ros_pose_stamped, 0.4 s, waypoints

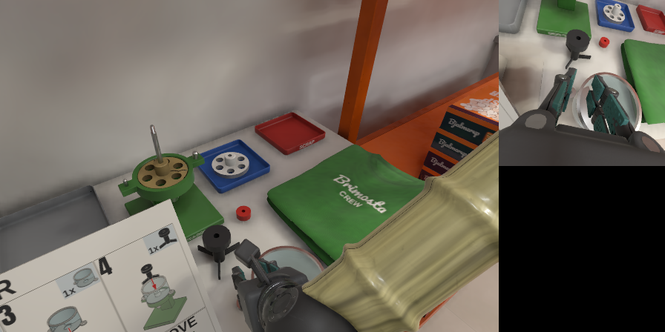R 574 -12 91, 71 -8 -70, -9 -100 1, 30. Base. Camera 314 109 558, 71 -32 -63, -43 -90 -2
pose: {position: {x: 0.5742, y: -0.0120, z: 0.0912}, orientation: {x: 0.921, y: -0.040, z: 0.386, w: 0.024}}
gripper: {position: 0.0300}
base: {forward: 0.0000, left: 0.0000, turn_left: 0.000}

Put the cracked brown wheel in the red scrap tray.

pose: {position: {x: 0.5947, y: -0.0168, z: 0.1366}, orientation: {x: 0.922, y: -0.024, z: 0.386, w: 0.018}}
gripper: {position: 0.0330}
base: {forward: 0.0001, left: 0.0000, turn_left: 0.000}
